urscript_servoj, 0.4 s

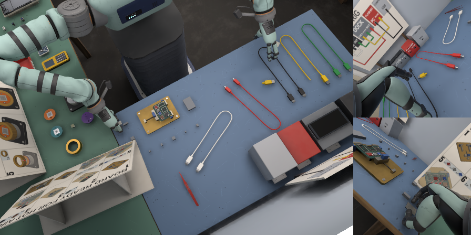R joints 121 105 -126 141 -156 49 -105, 452 -286 -2, 5 12 -99, 100 1 5, 9, tips 14 24 90, 14 55 92, 5 36 62. L joints 62 101 -34 131 98 -80 80, 492 304 104, -1 0 -100, -100 0 1, 81, tips 13 10 103, 18 -89 104, 3 -90 105. Torso joints 127. Base. Camera 846 -132 1000, -29 5 -95, 46 88 -10
servoj([2.1057, 1.8275, -2.2017, 2.4658, -2.7235, 0.8545, -1.8294]) # right
rq_move(227) # right
set_thumb([0.014, 0.024, 0.090]) # right
set_index([0.014, 0.055, 0.092]) # right
set_middle([0.005, 0.036, 0.062]) # right
servoj([1.0829, 1.7613, -0.5899, 2.2794, 1.7054, -1.3936, 1.3998]) # left
rq_move(0) # left
set_thumb([0.013, 0.010, 0.103]) # left
set_index([0.018, -0.089, 0.104]) # left
set_middle([0.003, -0.090, 0.105]) # left
set_torso([0.127])
set_base([0.000, 0.000, 0.0000])

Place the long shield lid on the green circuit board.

servoj([2.1000, 1.8200, -2.2019, 2.4637, -2.7335, 0.8534, -1.8174]) # right
rq_move(248) # right
set_thumb([0.015, 0.029, 0.090]) # right
set_index([0.015, 0.049, 0.091]) # right
servoj([1.0836, 1.7595, -0.5903, 2.2781, 1.7056, -1.3952, 1.3997]) # left
